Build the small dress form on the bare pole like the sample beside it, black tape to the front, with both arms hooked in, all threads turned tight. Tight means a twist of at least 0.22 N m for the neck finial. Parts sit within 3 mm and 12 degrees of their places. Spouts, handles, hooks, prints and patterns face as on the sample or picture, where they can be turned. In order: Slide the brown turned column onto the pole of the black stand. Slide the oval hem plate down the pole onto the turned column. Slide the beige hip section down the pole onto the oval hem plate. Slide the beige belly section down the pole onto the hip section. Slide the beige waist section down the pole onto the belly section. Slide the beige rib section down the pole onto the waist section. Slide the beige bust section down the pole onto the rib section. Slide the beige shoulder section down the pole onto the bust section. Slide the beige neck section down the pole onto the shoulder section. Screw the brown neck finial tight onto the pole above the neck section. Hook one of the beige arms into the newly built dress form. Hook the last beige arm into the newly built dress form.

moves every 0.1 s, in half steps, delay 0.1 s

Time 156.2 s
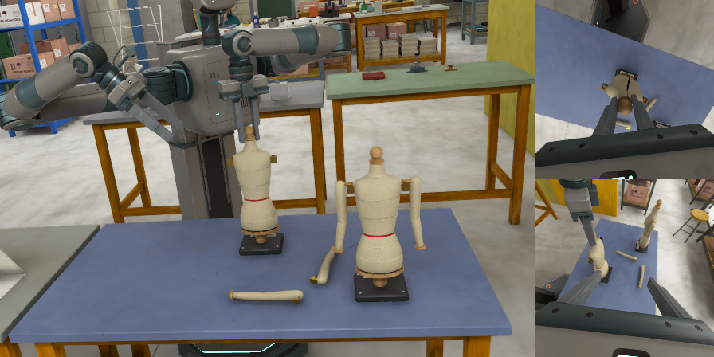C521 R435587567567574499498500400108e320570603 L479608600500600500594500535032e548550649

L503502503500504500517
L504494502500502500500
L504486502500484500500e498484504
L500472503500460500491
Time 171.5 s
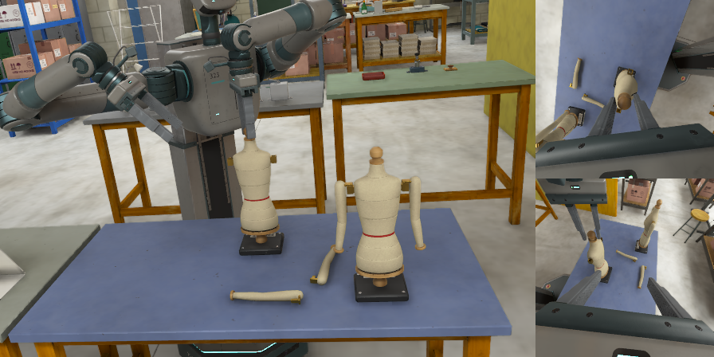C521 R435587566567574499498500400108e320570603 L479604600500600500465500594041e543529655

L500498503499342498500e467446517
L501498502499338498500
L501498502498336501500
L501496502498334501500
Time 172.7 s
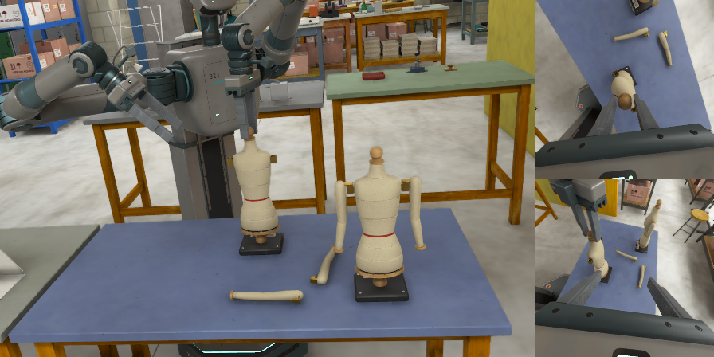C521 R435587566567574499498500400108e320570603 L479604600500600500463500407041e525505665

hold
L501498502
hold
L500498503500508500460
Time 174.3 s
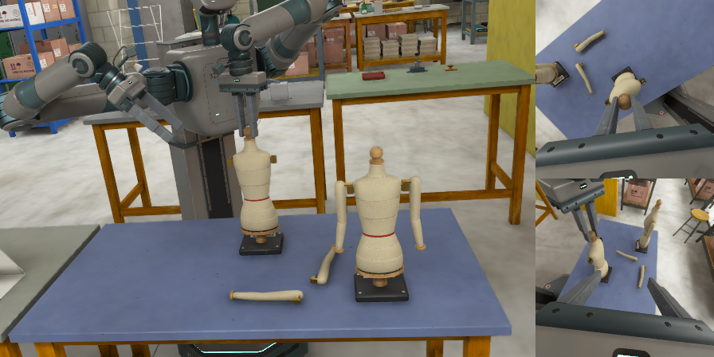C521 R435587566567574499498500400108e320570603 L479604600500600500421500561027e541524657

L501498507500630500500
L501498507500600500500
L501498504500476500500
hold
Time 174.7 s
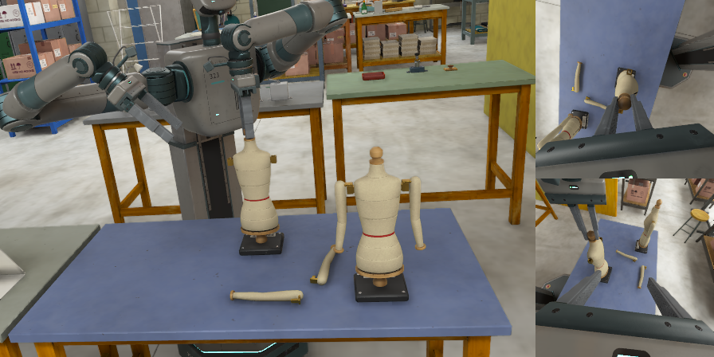C521 R435587566567574499498500400108e320570603 L479604600500600500483500598027e545531655

hold
hold
hold
L501498504500528500500
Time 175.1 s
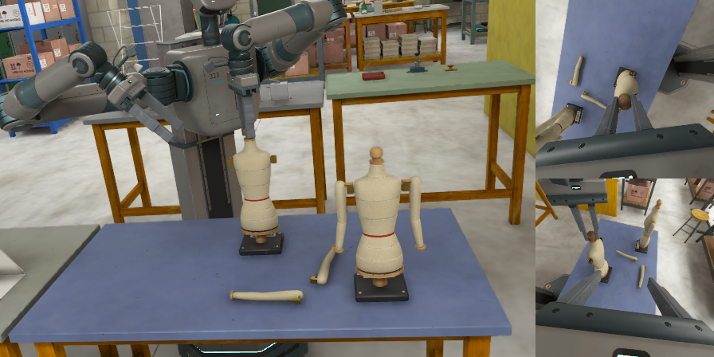C521 R435587566567574499498500400108e320570603 L479604600500600500463500593027e544530655

L501498504500566500500
L501498504500598500500e507528489
L502498506500608500500
L502498506500598500500
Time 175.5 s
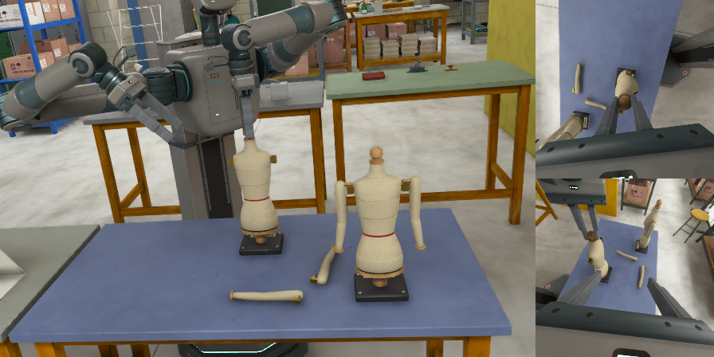C521 R435587566567574499498500400108e320570603 L479604600500600500487500599027e545532655

L502498506500580500500
L501498504500552500500
hold
hold
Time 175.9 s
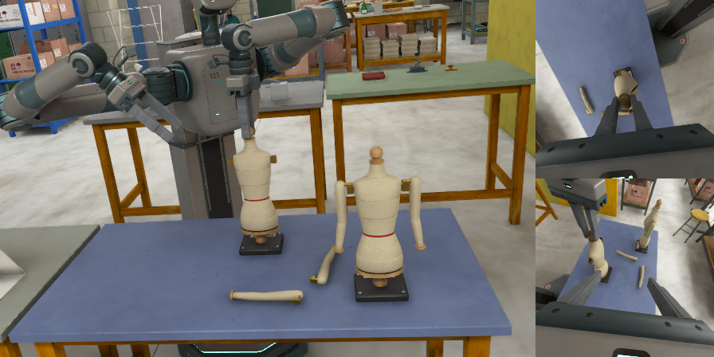C521 R435587566567574499498500400108e320570603 L479604600499600500532501595027e546536653

L501498504
hold
hold
R512514495 L501498504500502500522
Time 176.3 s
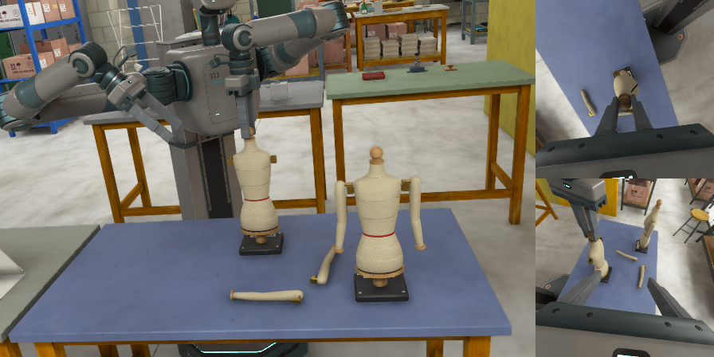C521 R435587566567574499498500400108e320570603 L479604600499600500536501593027e546537653

R525534487500500503500 L501494504
R544564471501500510500 L501474504
R557588460500502518500 L501448504
R567604452501502526500 L509416511
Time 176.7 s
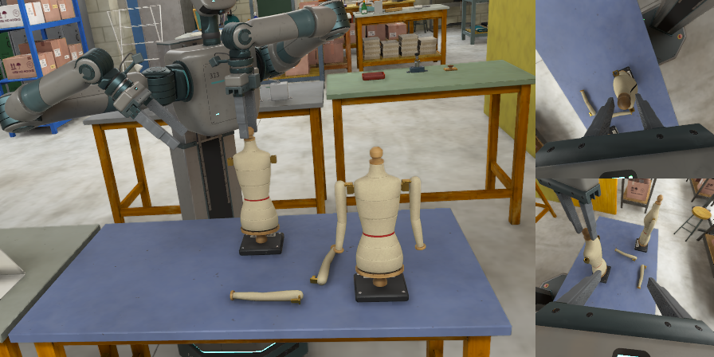C521 R439593563565576499498500400108e322570601 L479603600499600500537501593049e546536653

R571612448499502530500 L521392522500496500500
R573614447500504531500 L543390545501488504500
R573616447499504533460 L568400568502476509500
R573616447500504534460 L594426593504460515500e607470593
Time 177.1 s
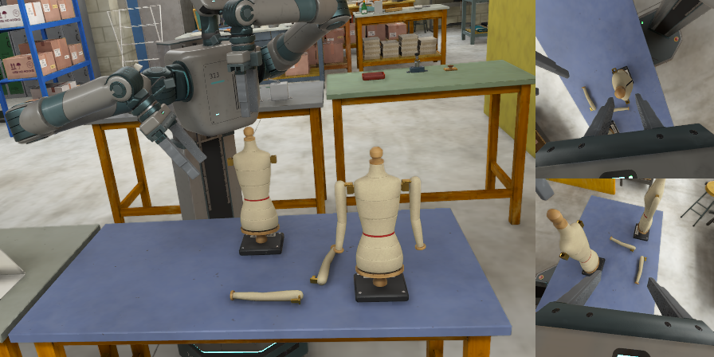C521 R450611555553585499497501400102e336575586 L483587604499600500534501594049e547529658

R576616447500504534460e626540420 L613452609505446522500e635488617
R574616448500502534476 L623478619505438527500e653506638
R573616447500504534500 L627494623503434529500
R570614446500502534500 L628506625502432530500
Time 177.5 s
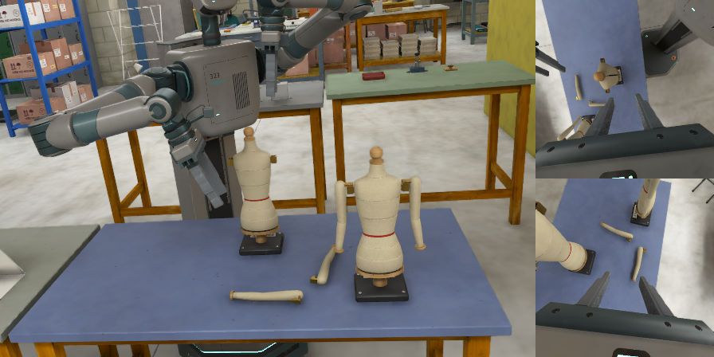C521 R462630546536593499495501400068e355581573 L500580620487599499506502600049e567525675

R570614446500504534500 L627510623499430530500
R569614445500502534500 L629512622496430529500e625556708
R566616447499502533500 L630512621492430528500e605560725
R561614451499502533500 L630512621491430526500e585568734
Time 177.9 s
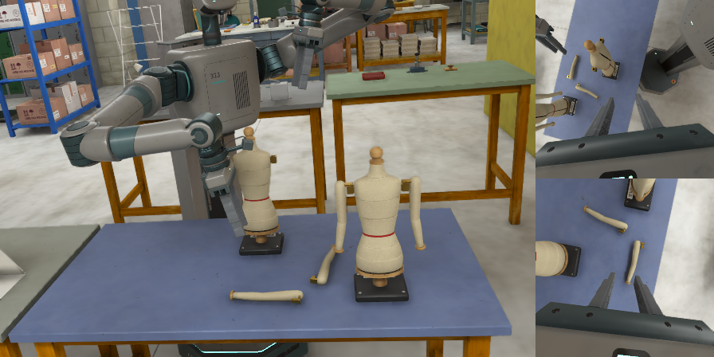C521 R473649537518598500494501400044e377587565 L520581638473596490469501595049e590532704

R556610458499502530500 L630512618488432526500e563578742
R544600465499502524500 L632512616487432524500e538586745
R533586475499502517500 L635512614482432523500e514594747
R520568483 L636510615480430520500e488598740
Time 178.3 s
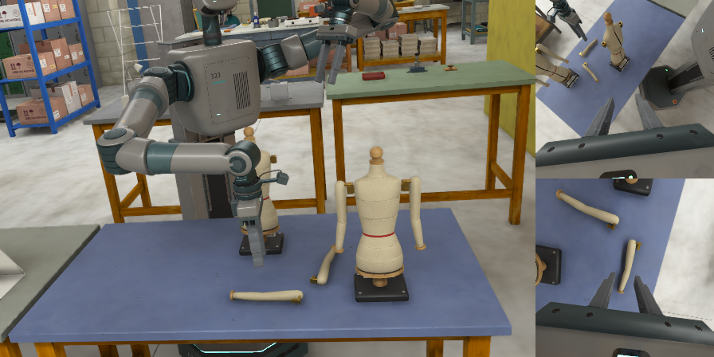C521 R482666530503600501493501400044e399594562 L541583656467590472436501577049e602543742

R511548491 L638508614479430518500e464600734
R502530496 L638508614479432515500
R499514498 L638508611478434514500
L630510605479438510500
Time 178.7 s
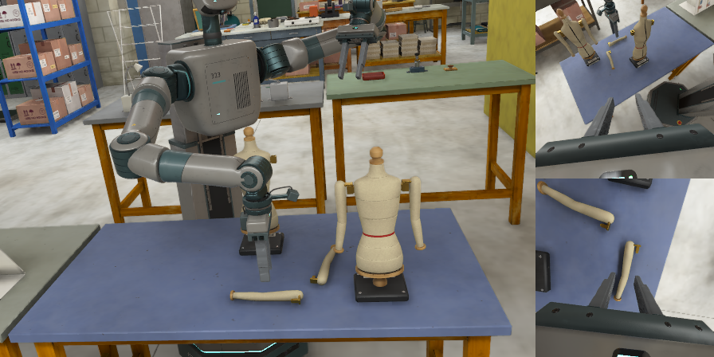C521 R484674529500600500492500400044e406598563 L563585674473582449412500547049e599559781

L621508597481448505500
L602508584487462503500
L583506571491474502500
L561504554
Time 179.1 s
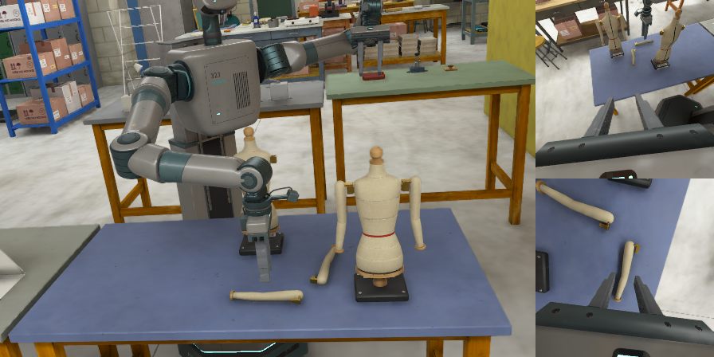C521 R484674529500600500492500400044e406598563 L582586689485575436402500522049e586572806

L541502539497492500500
L522500523
hold
hold
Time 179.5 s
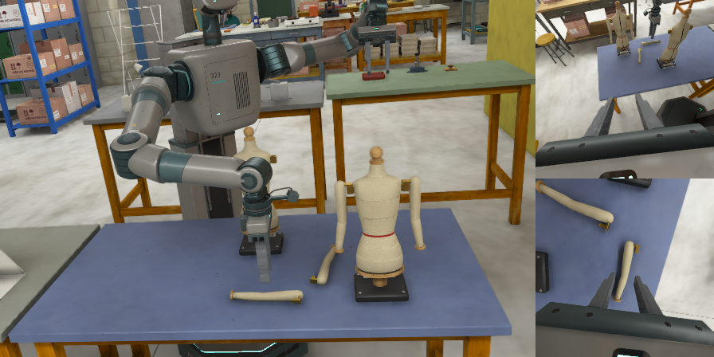C521 R484674529500600500492500400044e406598563 L589587695488574434402500517049e580575813

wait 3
L497498500
R494498500 L496498498
L495498497
hold
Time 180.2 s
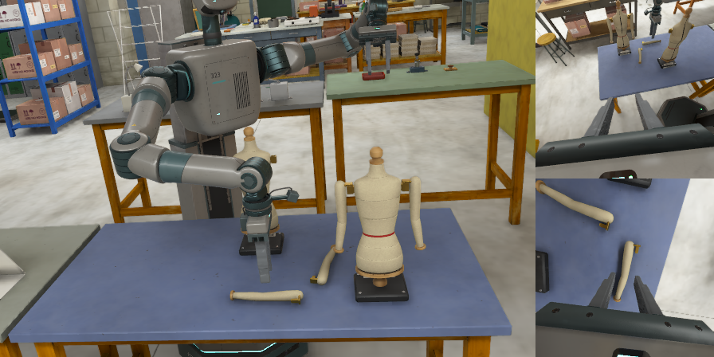C521 R484674528500600500492500400044e406598563 L590587695488574434401500517049e580575813

hold
hold
R497502500
R497514500
R497532500
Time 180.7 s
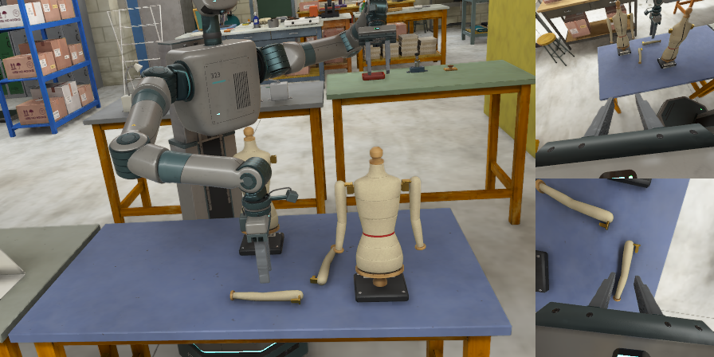C521 R483674528500600500492500400044e406598563 L589587694488574434401500517049e580575813

R498550501
R498562501
R498566501
R498562501
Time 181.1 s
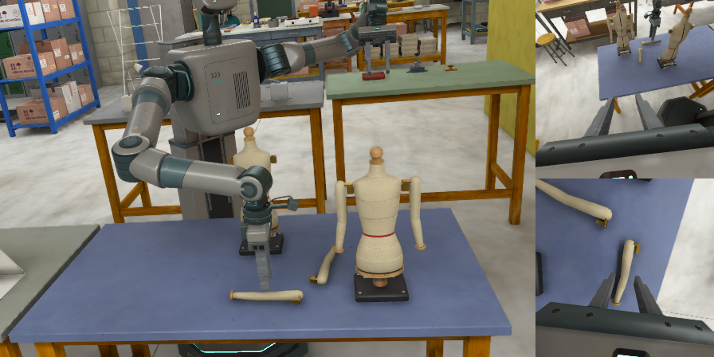C521 R483681528500600500492500400044e406601563 L589587694488574434401500517049e580575813

R497552500
R497538500 L496498501
R497524500
hold
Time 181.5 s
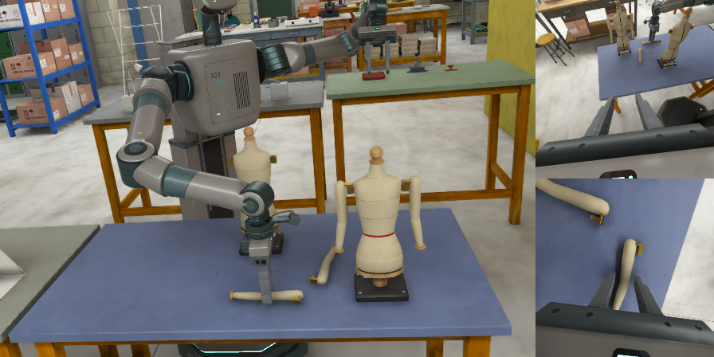C521 R483690528500600500492500400044e408605565 L589587694488574434401500517049e580575813

hold
R498500501500500500460
R498498501500500500460
R498498501500500500462
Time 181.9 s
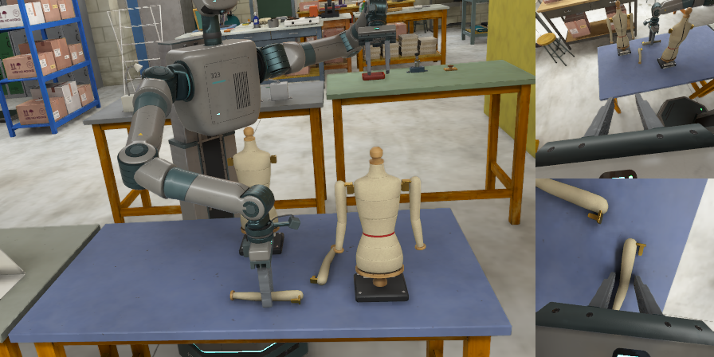C521 R483692528500600500492500400038e408606565 L589587694488574434401500517049e580575813

hold
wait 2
R498474501
R497448503
R492410512500496494500
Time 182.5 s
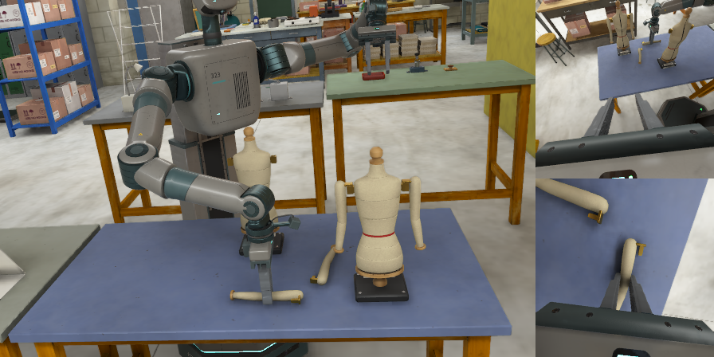C521 R483691528500600500492500400021e408606565 L589587694488574434401500517049e580575813

R485388526500488487500
R481384542501474473500
R477394556504458458500
R474412569507448447500
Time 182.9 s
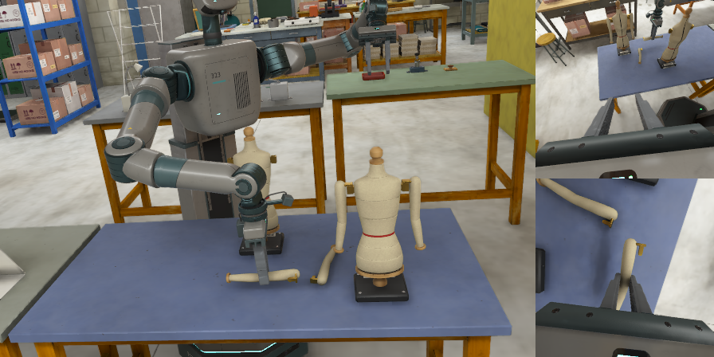C521 R482676531506600499498499400021e399600563 L589587694488574434401500517049e580575813

R472422576511442441500
R470432583515442440500
R468436587521440441500
R465442592525440443500
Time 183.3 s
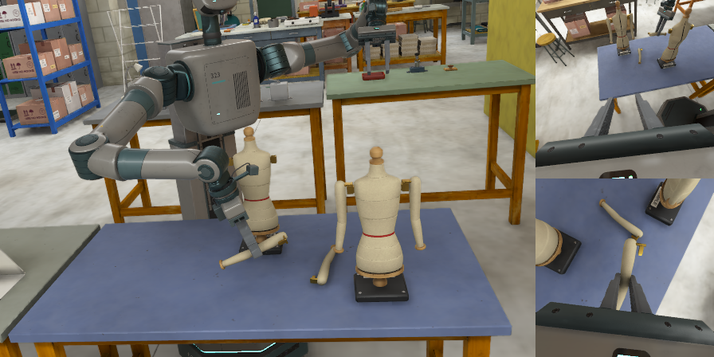C521 R478663542533594509527500404021e377597567 L589587694488574434401500517049e580575813

R462444595529440444500
R459446597533440446500
R455446598537440448500
R450446599543442451500
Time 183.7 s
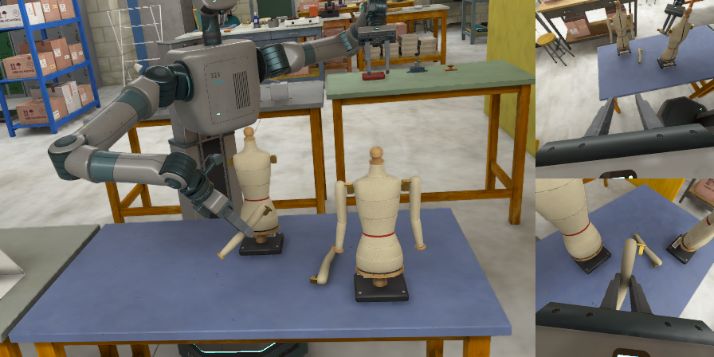C521 R473655557551578536556501417021e363598572 L589587694488574434401500517049e581575813

R449446601545440454500
R446446600549440459500e515534503
R443446600553440463500
R442444599557440468500
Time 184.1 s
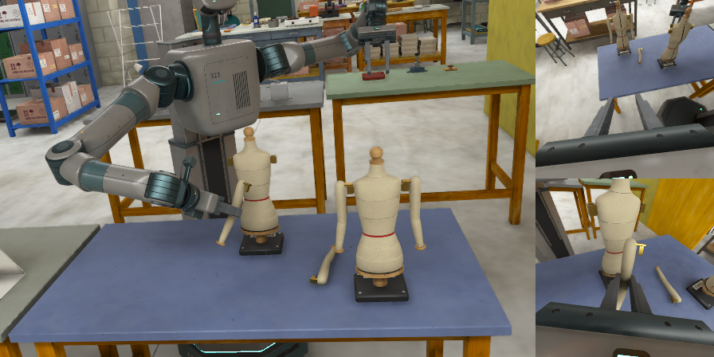C521 R465647572551553567580500439021e360603575 L589587694488574434401500517049e581575813

R441444597558440472500
R441444597559440477500
R443446597555444482500
R455452595545454488500
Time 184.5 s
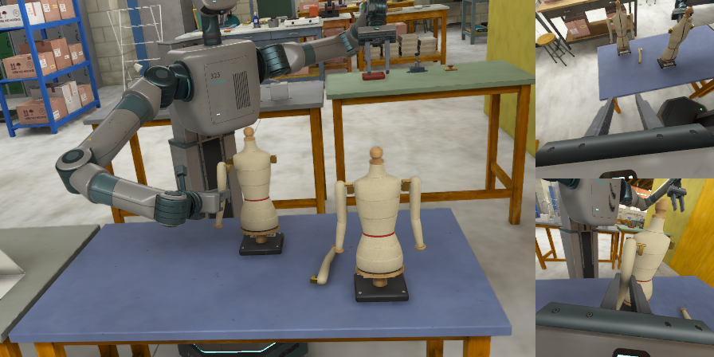C521 R456638588531522592595501468021e366610574 L589587694488574434401500517049e581575813

R474458590533468493500
R502474571
R528488549e526514497
R540500526 L498498501
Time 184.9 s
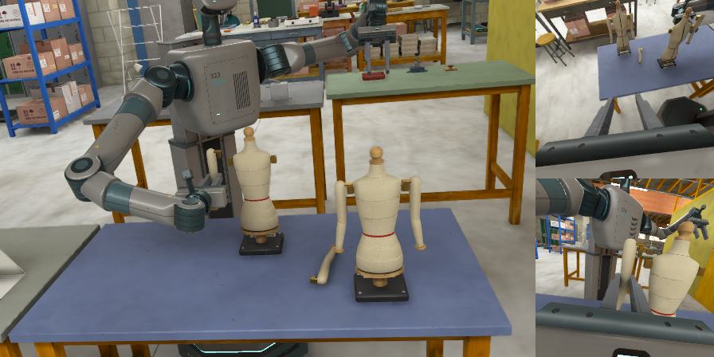C521 R451632602512501599599500488021e369615575 L589587694488574434401500517049e581575813

R540504511
R528504502500500500500
hold
hold
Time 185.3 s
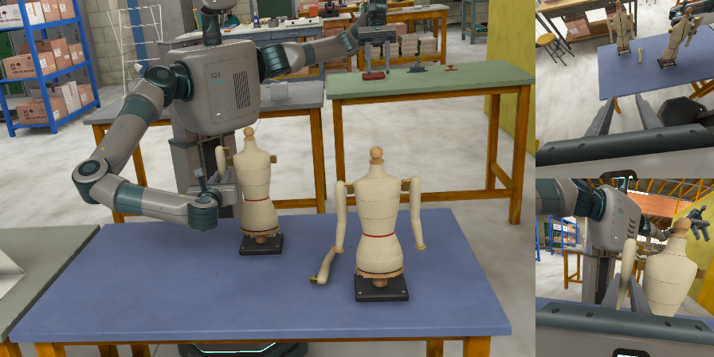C521 R457632605511500599599500489021e374617574 L589587694488574434401500517049e581575813

hold
hold
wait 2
R497504503499502498500
R497508503
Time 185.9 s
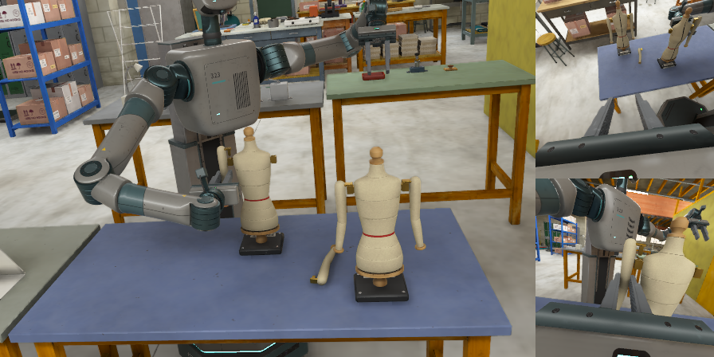C521 R458632605511500599599500489021e375617574 L589587694488574434401500517049e581575813

R497512503
R498512501500502500500
R498514501
R498514501
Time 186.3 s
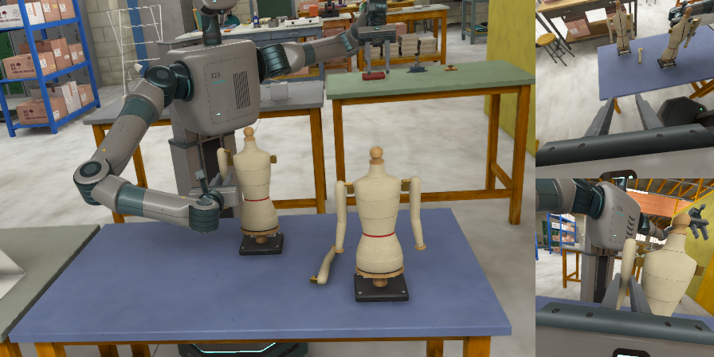C521 R458634605512500599599500488021e375618574 L589587694488574434401500517049e581575813

R498516501
R498516501
R498516501
R498514501
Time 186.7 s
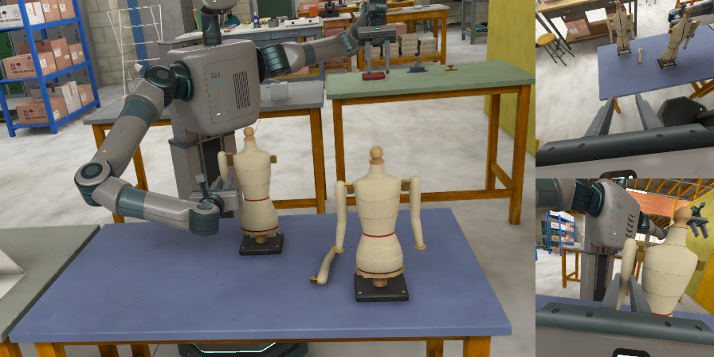C521 R458637605512500599599500488021e375619575 L589587694488574434401500517049e581575813

R498512501
R498510501
hold
hold
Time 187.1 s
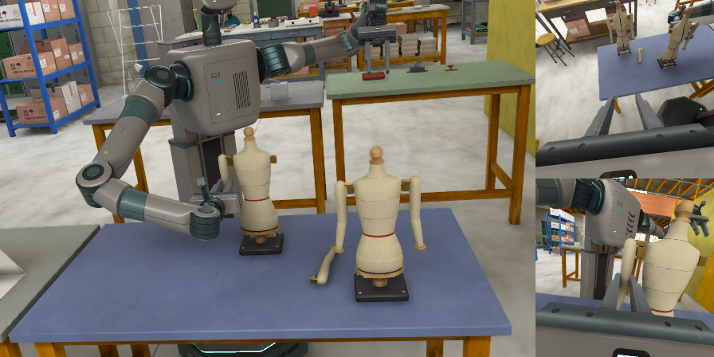C521 R458639605512500599599500488021e375620575 L589587694488574434401500517049e581575813

R498500501
hold
hold
R498500501500500500515
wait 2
